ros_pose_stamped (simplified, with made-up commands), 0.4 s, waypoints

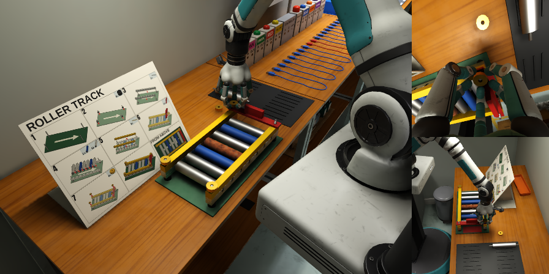R 585 -159 93, 0 0 -100, -90 -43 0, 35, tips 0 -26 147, 25 -8 147, 15 21 147, -14 20 146, -25 -8 147. Base. Camera -41 501 662, 60 -50 -63, -65 -76 -1
pose: {position: {x: 0.5848, y: -0.1591, z: 0.0927}, orientation: {x: 0.846, y: -0.533, z: -0.002, w: 0.001}}
gripper: {position: 0.0349}
thumb: {thumb_x: 0.0000, thumb_y: -0.0259, thumb_z: 0.1466}
index: {index_x: 0.0248, index_y: -0.0075, index_z: 0.1468}
middle: {middle_x: 0.0153, middle_y: 0.0209, middle_z: 0.1467}
ring: {ring_x: -0.0142, ring_y: 0.0200, ring_z: 0.1463}
little: {little_x: -0.0246, little_y: -0.0080, little_z: 0.1468}
base: {forward: 0.0000, left: 0.0000, turn_left: 0.000}

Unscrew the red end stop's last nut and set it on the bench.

pose: {position: {x: 0.5846, y: -0.1594, z: 0.0904}, orientation: {x: 0.702, y: -0.713, z: 0.001, w: 0.002}}
gripper: {position: 0.0111}
thumb: {thumb_x: 0.0000, thumb_y: -0.0215, thumb_z: 0.1468}
index: {index_x: 0.0157, index_y: -0.0050, index_z: 0.1470}
middle: {middle_x: 0.0104, middle_y: 0.0144, middle_z: 0.1468}
ring: {ring_x: -0.0099, ring_y: 0.0128, ring_z: 0.1469}
little: {little_x: -0.0154, little_y: -0.0050, little_z: 0.1470}
base: {forward: 0.0004, left: 0.0008, turn_left: 0.001}
